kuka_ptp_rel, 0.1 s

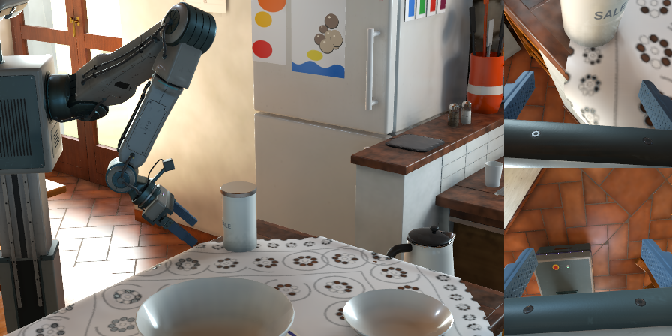R joints 48 0 68 0 -116 0, 726 -239 1083, 0 0 -100, 0 -100 0, 110. L joints -48 140 139 61 -75 -1, 346 490 1145, 1 72 -69, 100 -1 0, 110. Torso joints 915. Camera 2018 514 1851, -95 7 -32, 8 100 -2

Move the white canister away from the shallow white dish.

R: PTP_REL {A1 0.02, A2 0.01, A3 -0.07, A4 0.02, A5 0.04, A6 0.00}
L: PTP_REL {A1 -0.03, A2 0.10, A3 -0.02, A4 0.05, A5 0.07, A6 0.03}
